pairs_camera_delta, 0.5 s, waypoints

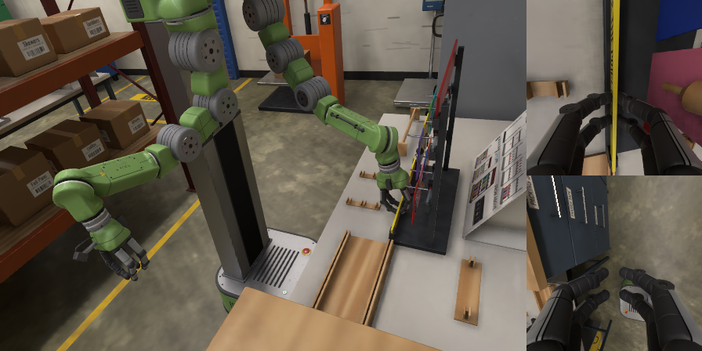R -323 237 931, 39 82 42, -80 7 60, 14, tips 18 -15 147, 18 15 147, -18 15 146, -18 -15 146. L 436 100 1186, 36 81 45, 81 -4 -59, 0, tips 19 7 147, 18 -8 146, -18 -8 146, -18 8 146. Base. Camera 863, -17 -81 -56

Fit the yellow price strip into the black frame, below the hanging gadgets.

R: position x=+0 y=+0 z=+0 rotation rx=-0.2 ry=-0.2 rz=+0.3 grip=+1 thumb thumb_x=+0 thumb_y=+0 thumb_z=-1 index index_x=+0 index_y=+1 index_z=+0 middle middle_x=+0 middle_y=-1 middle_z=+0 ring ring_x=+0 ring_y=+0 ring_z=+0 | L: position x=+1 y=+5 z=+2 rotation rx=-0.2 ry=+0.2 rz=-0.1 thumb thumb_x=+0 thumb_y=-20 thumb_z=-10 index index_x=+0 index_y=+30 index_z=-18 middle middle_x=+0 middle_y=+26 middle_z=-15 ring ring_x=+0 ring_y=-27 ring_z=-16 | base forward=-1 left=-1 turn_left=+0.0
